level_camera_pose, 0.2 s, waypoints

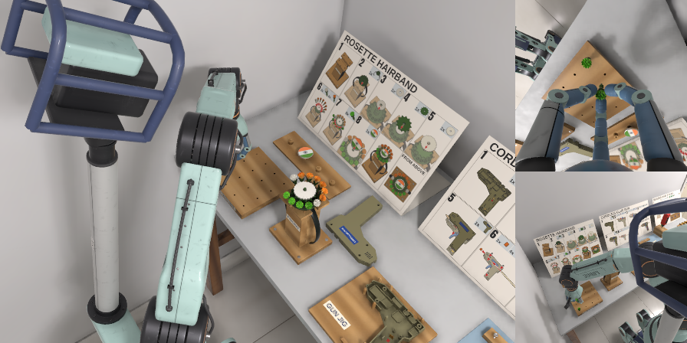R -73 1076 967, 3 100 -1, 65 -1 76, 14, tips 0 -16 146, 13 7 146, -12 7 146. Base. Camera 1959, 0 76 65, 100 0 0
R482769492503600499565499576014t500500500i500500500m500500500 B500500500

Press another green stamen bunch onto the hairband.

R495746467534594496570478568000t500502499i497499499m502499499 B499500500
